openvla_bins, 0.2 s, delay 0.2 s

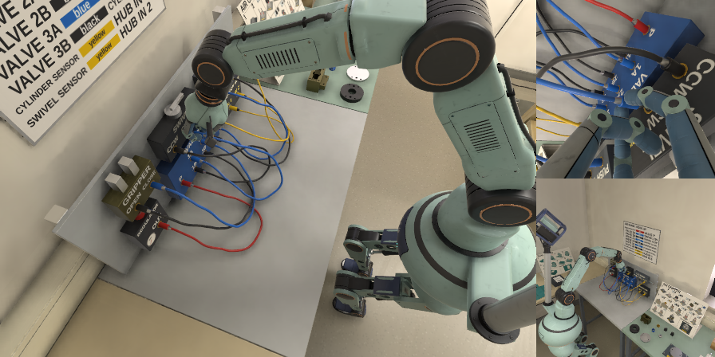R -166 -113 743, -31 38 87, -89 -45 -12, 17, tips 0 28 102, 11 1 143, -11 0 143. Base. Camera 787, 1 -51 -86

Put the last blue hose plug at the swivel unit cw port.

125 127 129 128 128 128 26 128 128 128 128 128 128 128 128 128 128 128 128
